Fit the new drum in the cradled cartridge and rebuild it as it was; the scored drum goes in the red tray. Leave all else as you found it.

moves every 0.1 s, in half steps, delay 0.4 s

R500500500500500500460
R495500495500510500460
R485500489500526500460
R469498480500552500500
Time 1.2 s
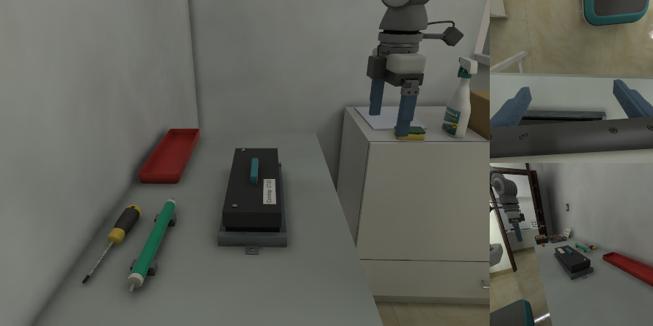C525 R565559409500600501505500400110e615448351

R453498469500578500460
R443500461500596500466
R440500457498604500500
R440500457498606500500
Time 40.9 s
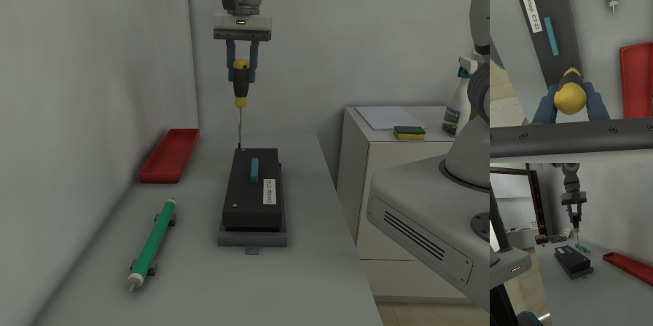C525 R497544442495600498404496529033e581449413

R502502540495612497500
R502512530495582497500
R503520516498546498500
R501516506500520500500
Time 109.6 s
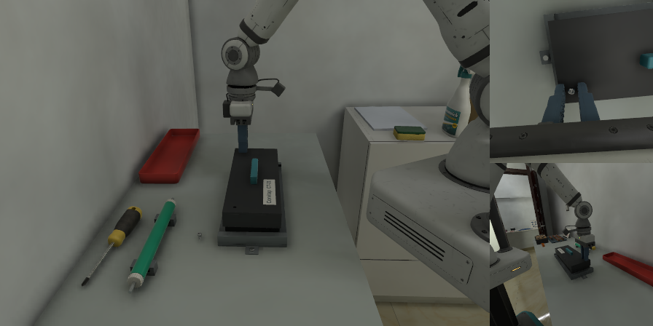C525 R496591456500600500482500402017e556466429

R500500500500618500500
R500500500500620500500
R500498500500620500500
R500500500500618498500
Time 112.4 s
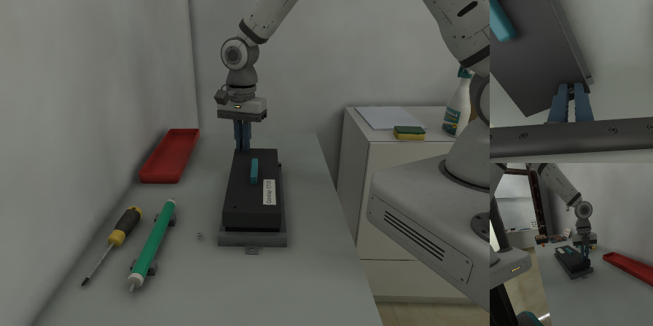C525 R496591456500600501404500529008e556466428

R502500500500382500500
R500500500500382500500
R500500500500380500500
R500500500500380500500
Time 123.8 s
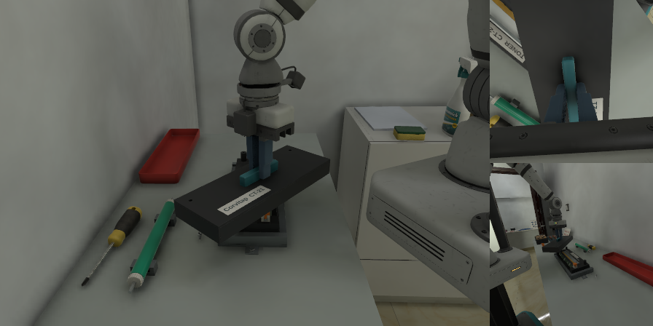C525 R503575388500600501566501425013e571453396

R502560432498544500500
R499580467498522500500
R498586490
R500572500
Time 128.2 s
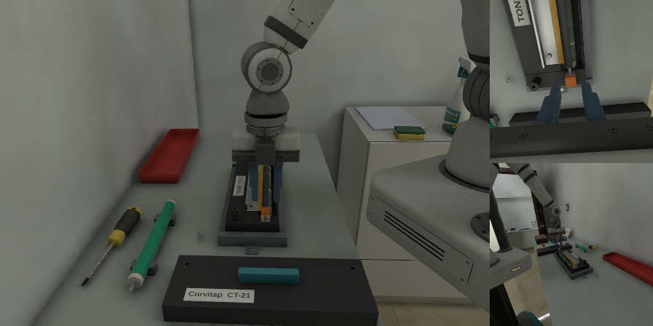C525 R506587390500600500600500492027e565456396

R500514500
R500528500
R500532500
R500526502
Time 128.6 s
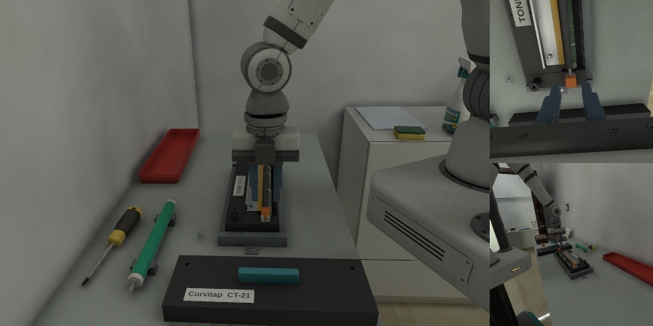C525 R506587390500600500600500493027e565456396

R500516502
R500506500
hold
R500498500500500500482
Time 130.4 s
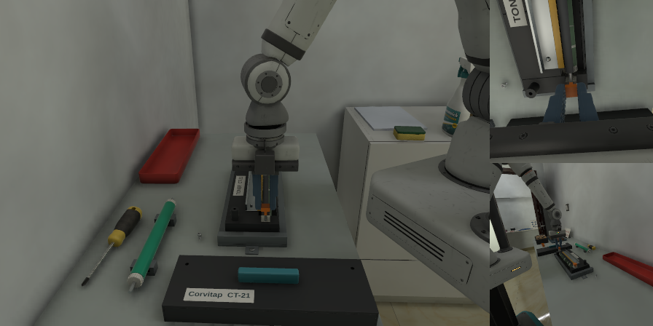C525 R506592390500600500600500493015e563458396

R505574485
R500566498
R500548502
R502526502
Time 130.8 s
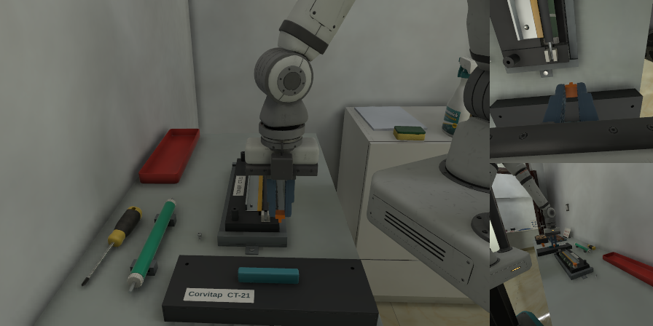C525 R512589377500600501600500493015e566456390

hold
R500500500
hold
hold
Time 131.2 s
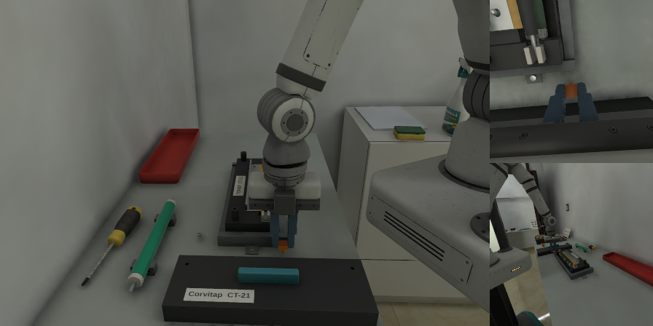C525 R513602375501600500600499493015e557462387

R500502500
R500506500
R500508500
R498508500
R500508500
R500506500
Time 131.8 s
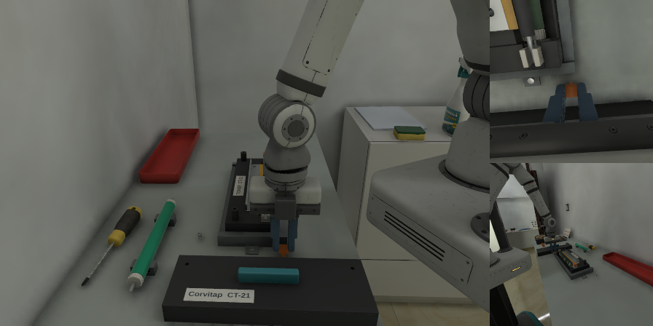C525 R513604375500600500600500493015e556463387

R500500500
hold
hold
hold
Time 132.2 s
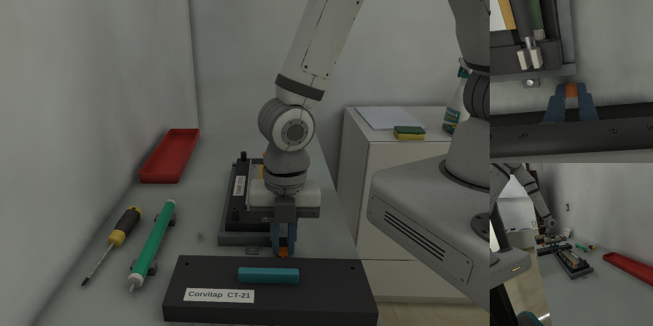C525 R513605375500600500600500493015e555464386

hold
hold
R500500500500500500513
hold
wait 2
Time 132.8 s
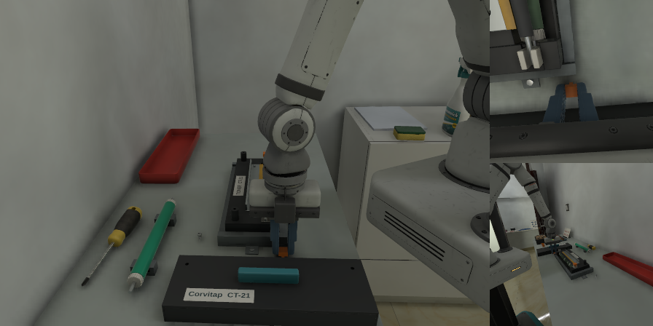C525 R513605375500600500600500493015e555464386

R500492500
R500476500
R501450504
R500418510
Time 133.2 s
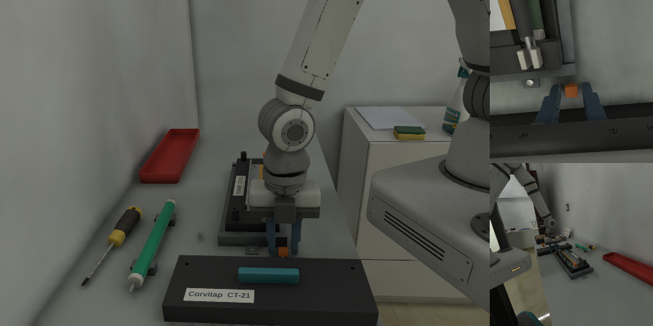C525 R513605375500600500600500493028e555464386

R499412537
R498438580
R497472615
R494492630
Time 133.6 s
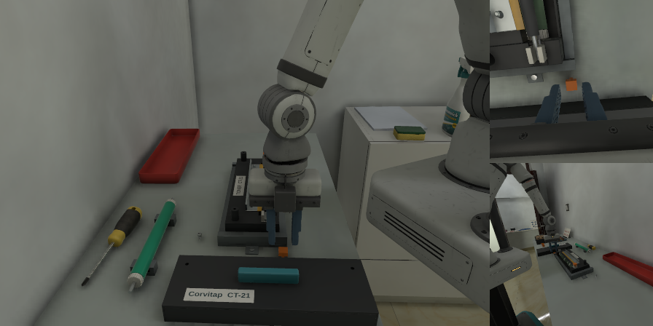C525 R513598376500600500600500493028e559461387

R494498632
R494500632
R495500634
R495502634
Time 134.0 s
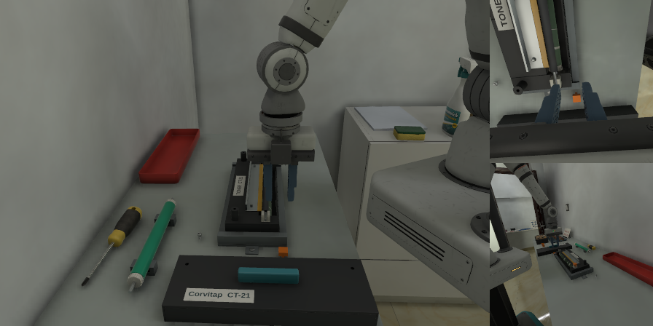C525 R512587390500600500600500493028e569454397

R497502633
R495502634
R495504626
R496510609
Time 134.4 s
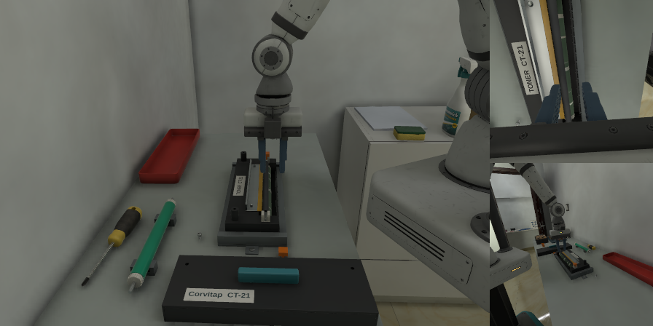C525 R511587421500600499600500493028e568454409

R496518580
R498528539
R498530511
R500524500
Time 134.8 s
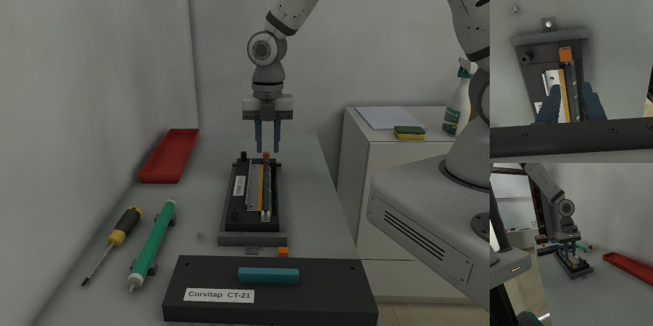C525 R511587447501600499600499493028e567457421

R500512500500500502482
hold
hold
hold
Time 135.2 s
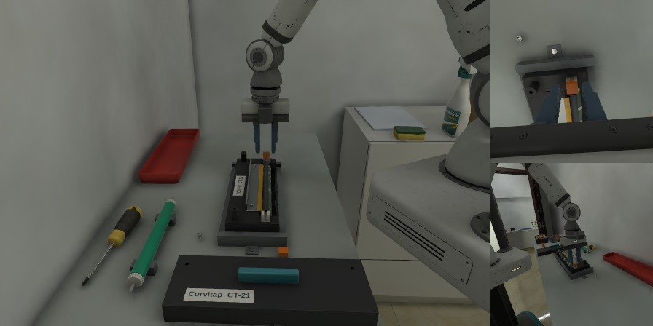C525 R510592455501600500600499493028e563461428

R500502500
hold
R500500500500500500494
R500500500500500500504
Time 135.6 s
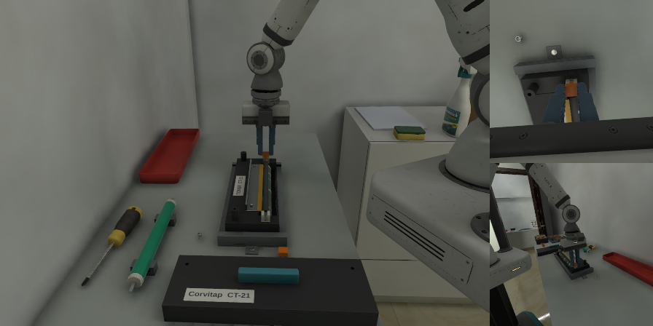C525 R510593455500600500600500493016e562462428

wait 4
R500486500
R503470505
R521460531
R541466559
R547500568
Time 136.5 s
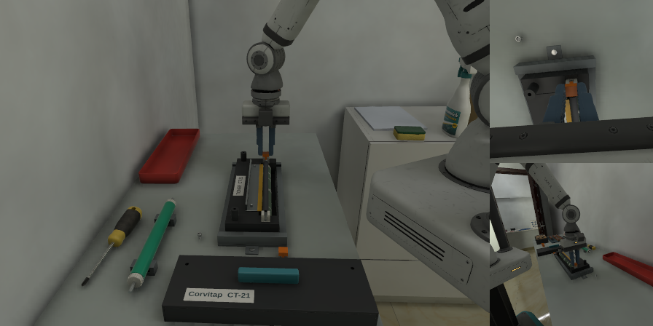C525 R510593455500600500600500493015e562462428

R541540559
R523572534502500498500
R509580513
R500568500
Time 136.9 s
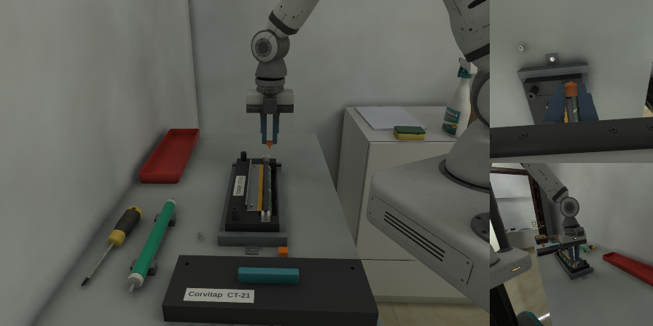C525 R515587461499600500600501493015e568459429

R500546498
R500522500
hold
R500500500
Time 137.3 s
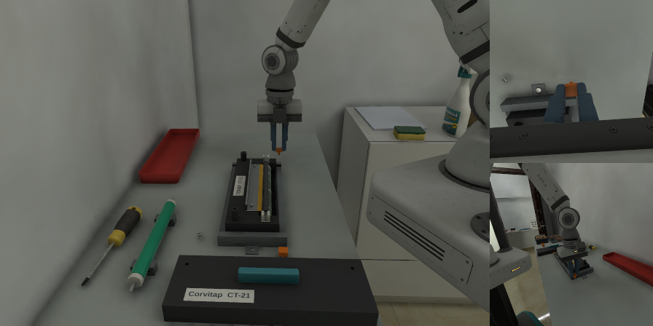C525 R520599469500600500600500493015e564464437

hold
R500500500500500500513
hold
hold
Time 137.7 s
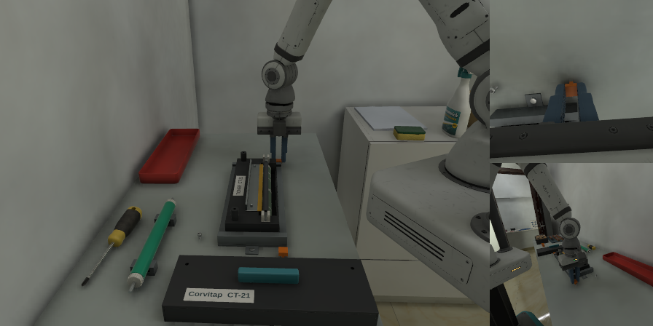C525 R520605469500600500600500493015e561468440

hold
hold
hold
R500496498
R500484498
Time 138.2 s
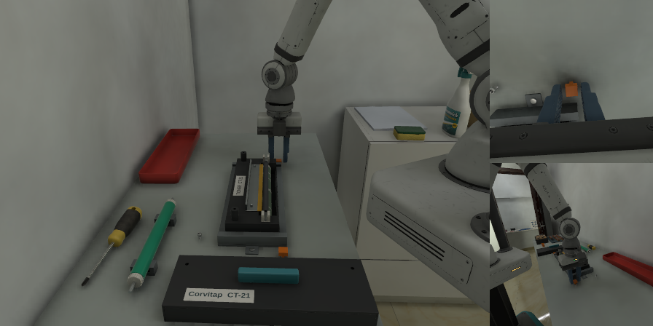C525 R520605469500600500600500493028e561468440

R500464498500500500488
R496430493
R490408480
R474424442
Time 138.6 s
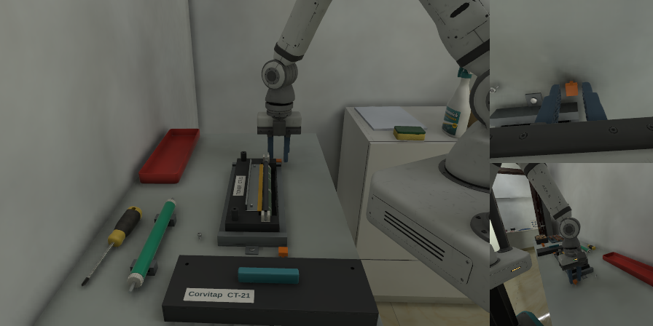C525 R520605469500600500600500493028e561467440

R458460404
R447488382
R447496378
R447500378
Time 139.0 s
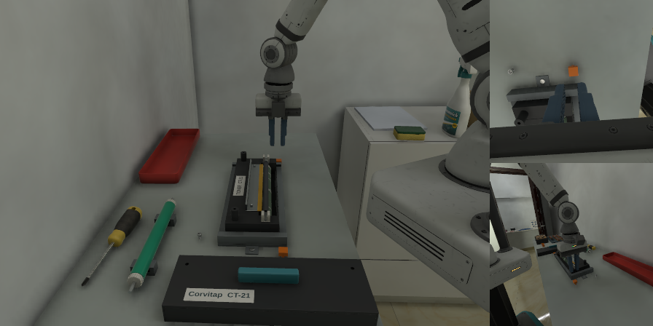C525 R519590466500600501600500493016e567461434

R447504382
R455516401
R467528427
R482536461
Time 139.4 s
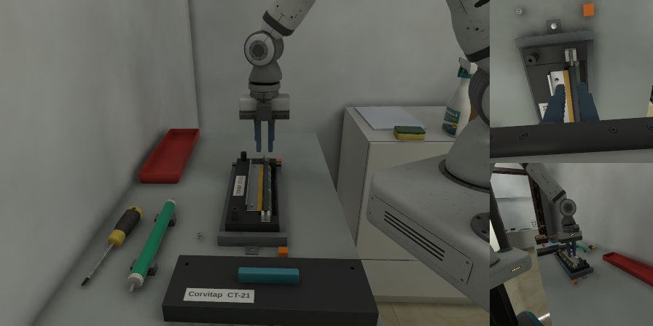C525 R508587442500600501600500493016e566458421

R493536487
R500526500
R500518500498500500484
R500508500
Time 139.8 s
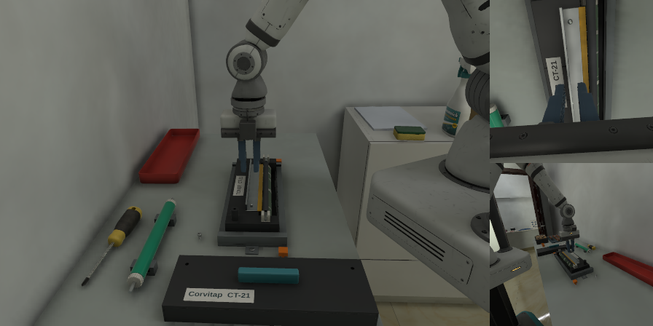C525 R499591424500600501600500493016e559460412

hold
hold
hold
hold
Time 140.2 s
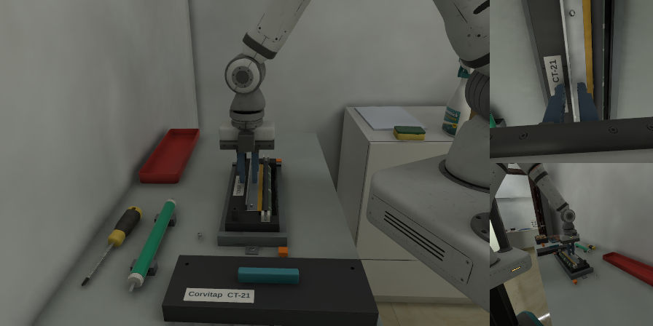C525 R499596423500600500600500493011e555463412

R500484500
R496468499
R470456502
R438458507
R408476511
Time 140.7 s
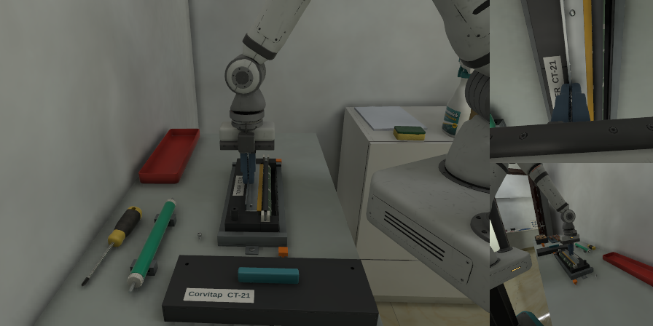C525 R499596423500600500600500493002e555463413

R398498511
R414528509
R440552506
R470570504
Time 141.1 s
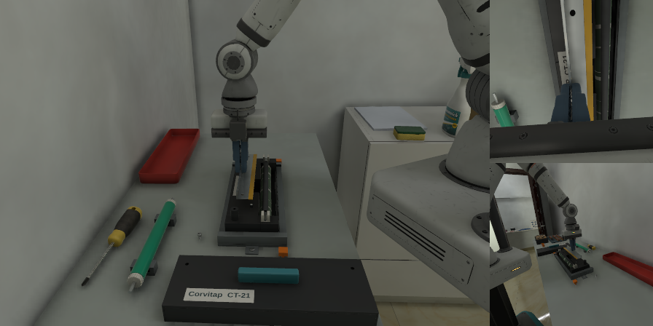C525 R493588424500600500600500493002e556462412

R488574502
R500562500
R502544500
R502522500
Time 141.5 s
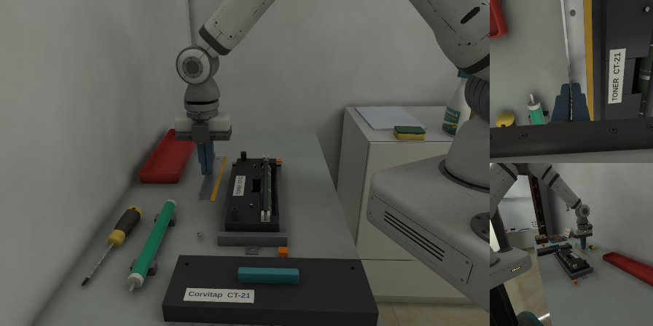C525 R475593426501600500600499493002e544472414

hold
hold
R500502500500500500514
hold
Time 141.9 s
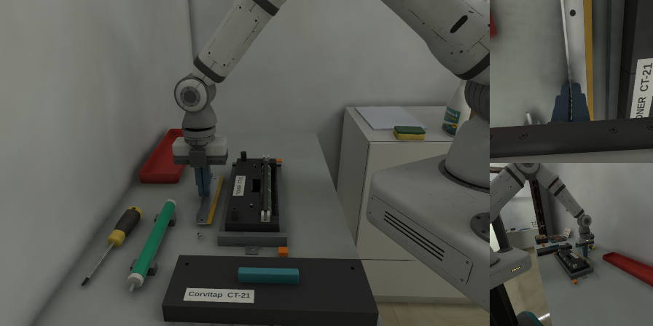C525 R474606426500600500600500493002e538480415

hold
hold
hold
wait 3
R502496500
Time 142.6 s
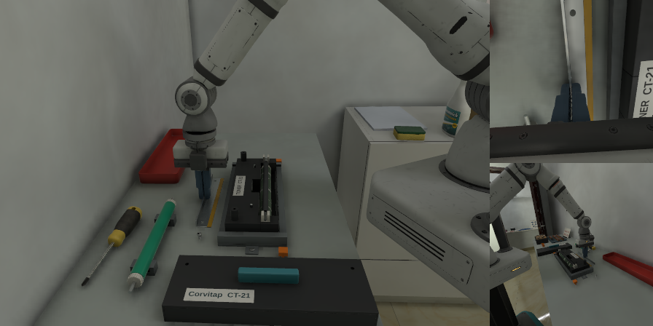C525 R474606426500600500600500493002e537480415

R500482500
R502462500
R506428499
R520404498500500500508
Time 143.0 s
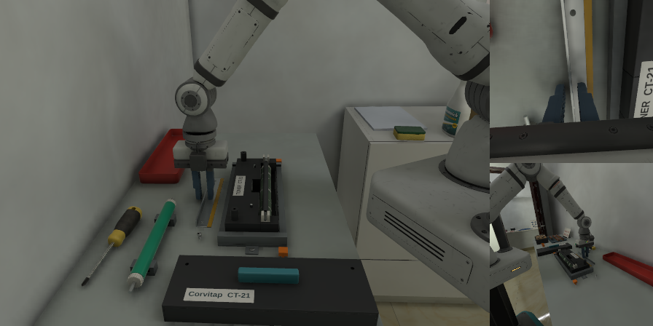C525 R474607426500600500600500493016e537480415

R560418494
R602452491
R628482488
R628500486
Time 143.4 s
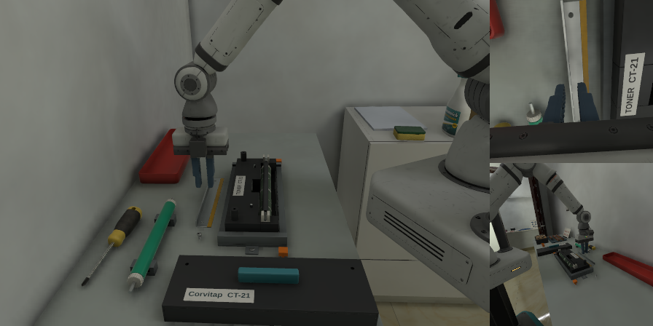C525 R475596426500600500600500493016e541476414

R602522489
R568540494
R534546497
R512540500
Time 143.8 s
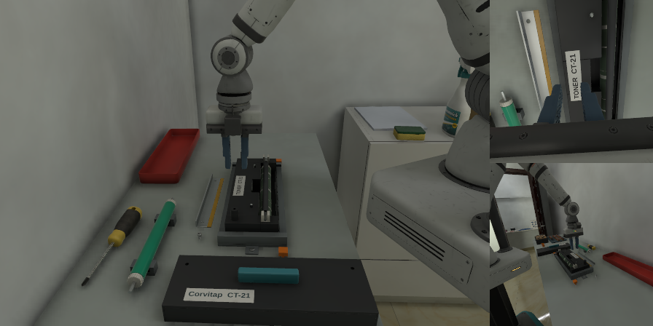C525 R492587424500600500600500493024e557462412

R500526500
R498516500502500500484
hold
R500502500
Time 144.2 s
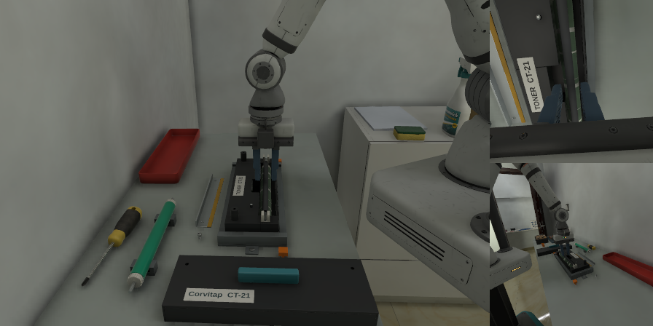C525 R508595422500600500600500493024e561459412

hold
hold
hold
R500480500500500500496
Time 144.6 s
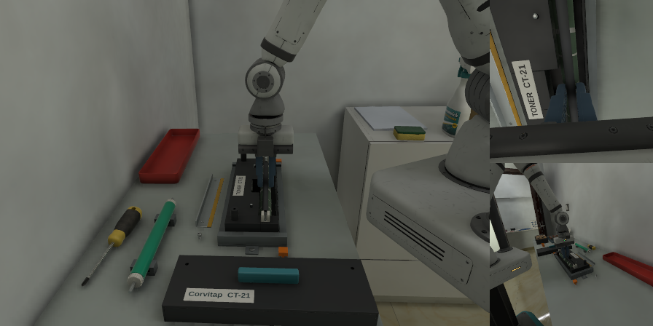C525 R508598422500600500600500493013e558461412

R506462499500500500504
R538452496
R573458495
R591486494
R589522494
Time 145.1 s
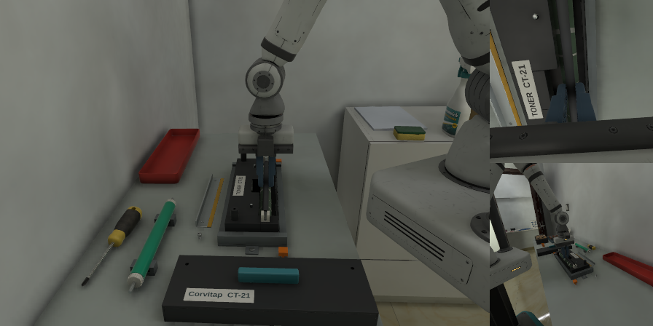C525 R508597422500600500600500493011e559460412

R558558496
R524574499
R506568501
R500550500
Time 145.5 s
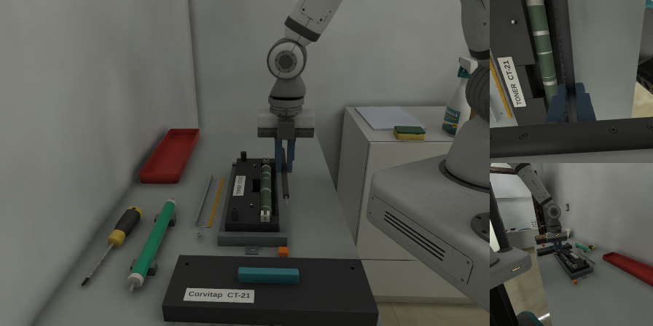C525 R521589421499600501600501493011e572453410

R500524500
R500508500
hold
hold
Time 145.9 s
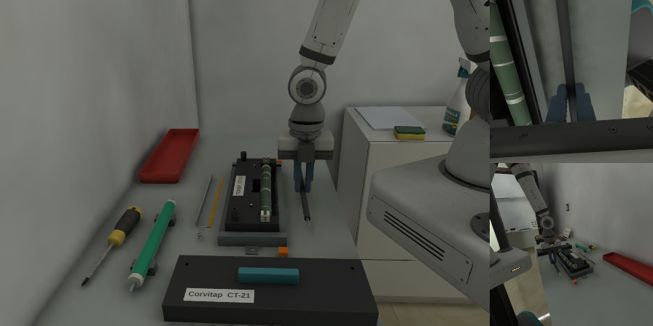C525 R528602421500600500600500493011e564458413

hold
R500502500
R500504500
R500506500
R500508500
R500508500
